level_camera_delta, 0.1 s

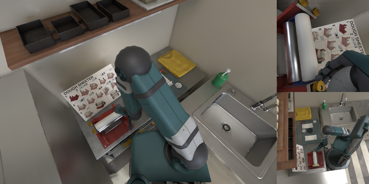R -107 791 330, 12 94 33, -94 0 33, 22, tips 15 28 125, 24 62 126, 7 68 125. Base. Camera 971, 0 85 53, 100 0 0

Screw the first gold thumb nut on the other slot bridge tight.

R500500500500500500482t502523492i498490496m499488496
